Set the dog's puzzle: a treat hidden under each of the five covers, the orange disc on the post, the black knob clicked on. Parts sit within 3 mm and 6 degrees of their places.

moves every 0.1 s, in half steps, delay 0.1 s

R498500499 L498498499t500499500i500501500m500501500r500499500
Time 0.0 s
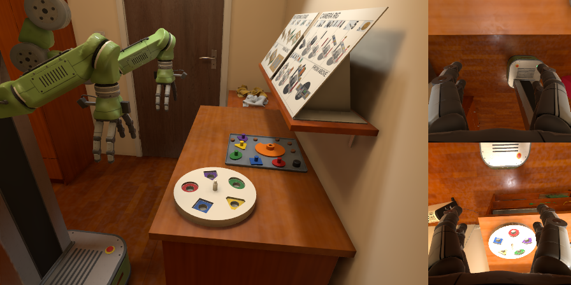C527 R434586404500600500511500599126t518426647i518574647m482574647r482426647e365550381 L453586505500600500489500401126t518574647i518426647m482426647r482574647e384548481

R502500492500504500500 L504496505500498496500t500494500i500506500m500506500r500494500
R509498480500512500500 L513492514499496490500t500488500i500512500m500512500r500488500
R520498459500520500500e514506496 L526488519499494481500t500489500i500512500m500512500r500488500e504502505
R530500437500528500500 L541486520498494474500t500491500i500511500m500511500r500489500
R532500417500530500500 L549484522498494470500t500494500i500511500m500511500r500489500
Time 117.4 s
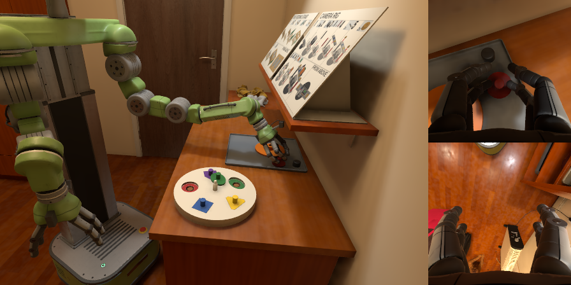C527 R413633358500600500597500525126t518426647i518574647m482574647r482426647e367596414 L578629466559573467451500413025t518521646i518479646m482479647r482521646e465593501

Lt500496500i500504500m500505500r500495500
Lt500496500i500504500m500504500r500496500
Lt500489496i500517494m500517493r500484494
Lt500499500i500501500m500502500r500498500
L498498499t500492497i500512495m500515494r500486494
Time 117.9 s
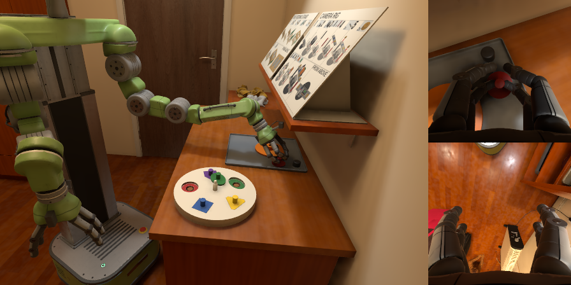C527 R413633358500600500597500525126t518426647i518574647m482574647r482426647e367596414 L578630466560573467451500413004t518511645i518491644m482487646r482514646e465593501

L498494499t500484491i500523487m500530483r500470483
L496476500t500503501i500495502m500500501r500500501
Re501498498 L489456496t500507503m500498501e499496497
L467444482500504500500
L444444469500510500500i500495502
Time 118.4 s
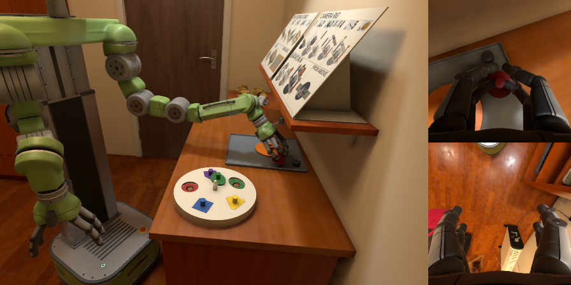C527 R413633358500600500597500525126t518426647i518574647m482574647r482426647e367596414 L576623465560573467451500413007t518513645i518489645m482485647r482515647e465593501

L426454460500514500500
L414472453500518500500r500498499
L410486448499522502500m500501499
L410494448499524502500m500502499r500498499
L411498449500526500500r500498499
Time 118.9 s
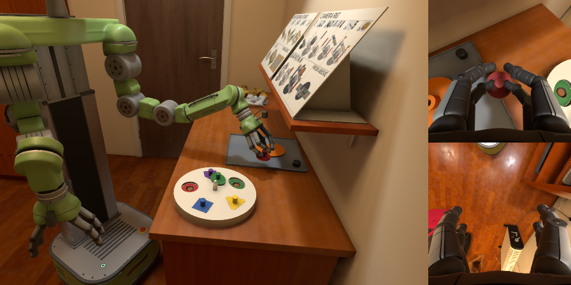C527 R412633358500600500597500525126t518426647i518574647m482574647r482426647e367596414 L555615452554573458438500422012t518514646i518486646m482485647r482515647e453596499

L410500448499526502500
L409500450501526503500
L409500450502528501500m500503499
L410500448499528502500r500498499
Re501498498 L410500448499528502500e466516500
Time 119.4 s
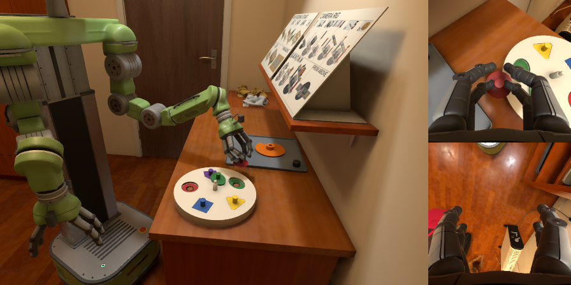C527 R412633358500600500597500525126t518426647i518574647m482574647r482426647e367596414 L530615438542573446421501439012t518514646i518486646m482485647r482514647e440600499

L410500448499528502500
L409500450499528502500m500503499
L409502450499526502500
L409502450500524500500m500504499
L410506451500522500500r500497499
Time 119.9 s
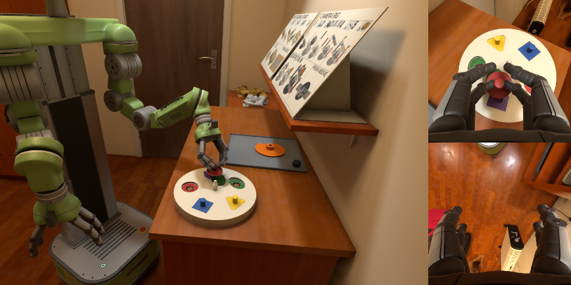C527 R412633358500600500597500525126t518426647i518574647m482574647r482426647e367596414 L505615424528573438409500459012t518514646i518486646m482485647r482515647e430603499

L414510453499520502500
L430516462499514502500
L449520472499510502500
L472522485
L489518496500502500500
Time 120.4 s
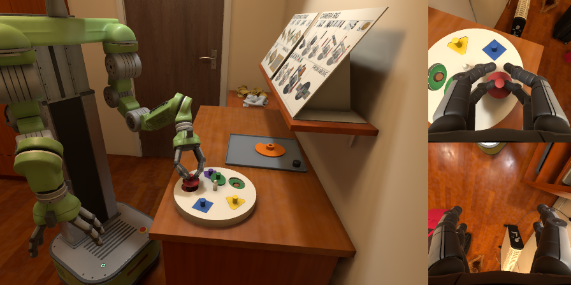C527 R412633358500600500597500525126t518426647i518574647m482574647r482426647e367596414 L486619413519573434404500472012t518514646i518486646m482486647r482515647e422605500

L497512501r500496499
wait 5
Lm500504499r500496499
hold
hold
L498502504
L498506504
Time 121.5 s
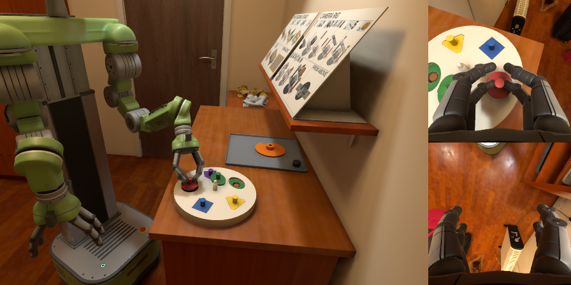C527 R412633358500600500597500525126t518426647i518574647m482574647r482426647e367596414 L486621413519573434404500472012t518514646i518486646m482486647r482514647e421606501

L499508502r500495499
L499508502
L499508502
L499508502m500505499
L499510502r500496498
